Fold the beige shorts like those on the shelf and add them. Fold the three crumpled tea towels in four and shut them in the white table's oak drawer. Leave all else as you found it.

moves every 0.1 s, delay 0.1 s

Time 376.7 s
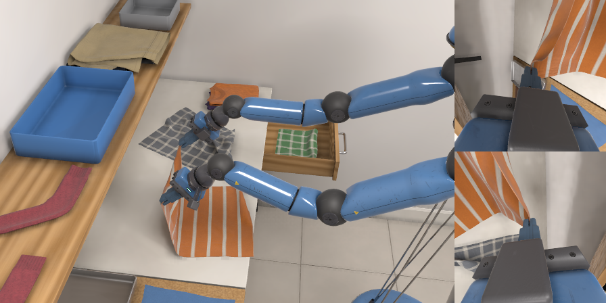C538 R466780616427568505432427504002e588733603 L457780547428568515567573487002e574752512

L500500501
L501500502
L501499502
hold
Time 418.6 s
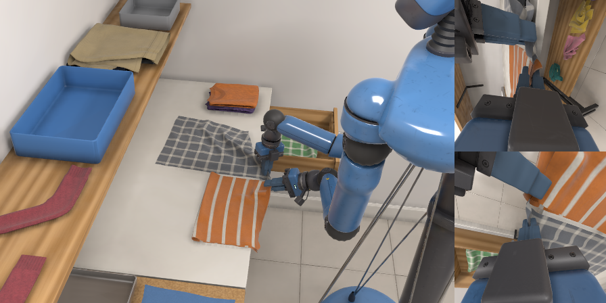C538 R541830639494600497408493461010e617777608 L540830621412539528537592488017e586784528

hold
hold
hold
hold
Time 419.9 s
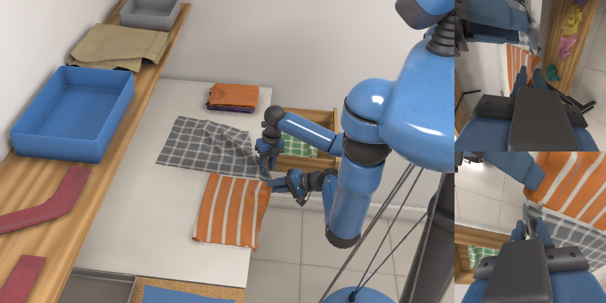C538 R541824639493600497408493461028e617777608 L545829618420548536543588480018e586786518

R503485504498503505506 L506486485494513490509
R506487505498504507500 L502481483494513490500
R508488506497506508504 L501477481494513490509
R510489507496506509500 L501476481493513491500
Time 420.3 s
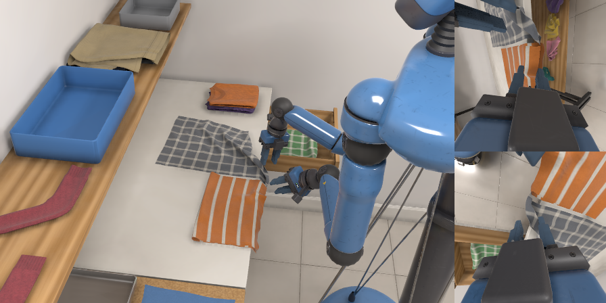C538 R543818641483598495407482468038e622779608 L546821610436563545551578463032e585786504

R511492506497505509503 L500476481493512491505
R510495503497506510500 L499481482492512491500
R508497500497506510500 L497486483491513492507
R508500496498505510500 L491490484491513493500
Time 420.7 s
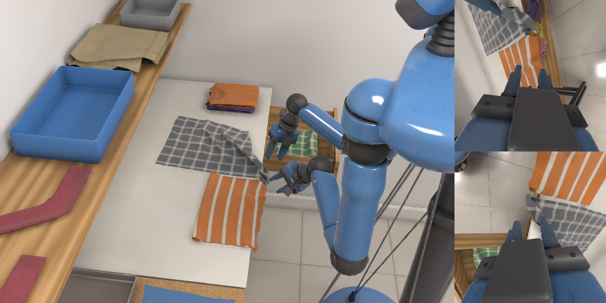C538 R547815643470595492408469476041e629782607 L546813603452574547552567447043e587786499

R508502492498505510504 L483492484491513494506
R507504487498505510500 L474494485490513494500
R507505484498505511500 L467494485489513494507
R507506481498506511500 L462495486489513495500
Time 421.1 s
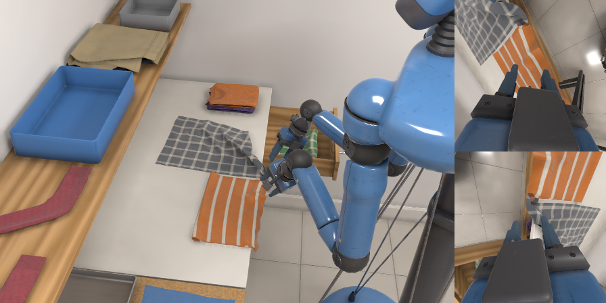C538 R551817637453588493413452485045e643785599 L535809595471586542544551426057e587786505

R506506478498506511504 L460496488490513495506
R504507476499505511500 L459496490490513494500
R503507475499505510500 L459497491489513494505
R501508475498505510500 L462499494489514495500
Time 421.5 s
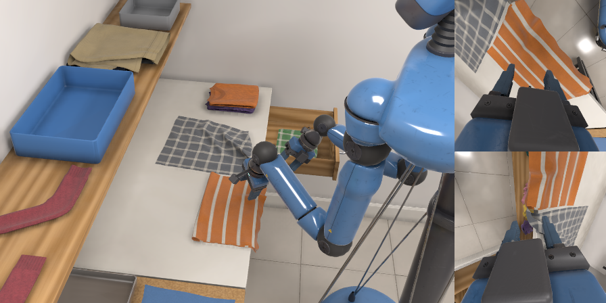C538 R553820627439579496421439493049e657786590 L517808591487594533531535412068e575785519

R499508474498504510503 L466500497490514496500
R498509472499503510500 L468504499490513498500
R497510469500503510500 L470508501489513499500
R496511465500503509500 L471512503489514500500
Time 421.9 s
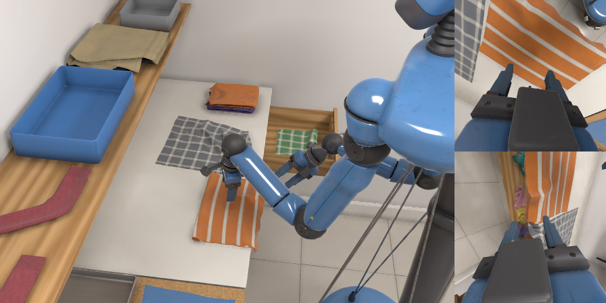C538 R552824615428569499431428498052e669785586 L503810590497598519513519403068e561780530

R495512463499502509503 L471515505490514500503
R495513463499502509500 L473518506490513500500
R495512464500502508500 L476518507491512500504
R496509471500501507500 L482514506493509500500
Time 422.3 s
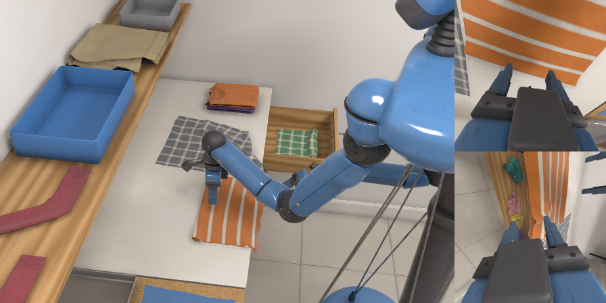C538 R550829601420561501439420501055e675784588 L492817593500600506495506400072e552775537

R497507479 L487510505496506501500
R499503489499500502500 L494505503498503501500
hold
R501500499500500500500
